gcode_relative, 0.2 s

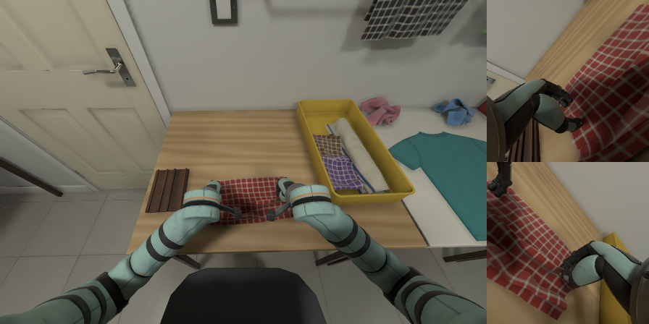R 380 -118 38, 0 0 -100, 100 7 0, 0, tips 14 37 102, 18 47 105, 4 47 104. L 386 84 13, 1 1 -100, -100 -7 -1, 34, tips 13 -17 104, 18 -63 105, 3 -63 105. Base. Head 0 46. Camera 140 -1 551, 59 0 -80, 0 -100 0

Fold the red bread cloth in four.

T2 G91 G1 X0.1 Y-0.5 Z-0.4 A0.0 B0.0 C0.0 S36.8
T2 M100 (thumb) -0.5 2.8 0.9
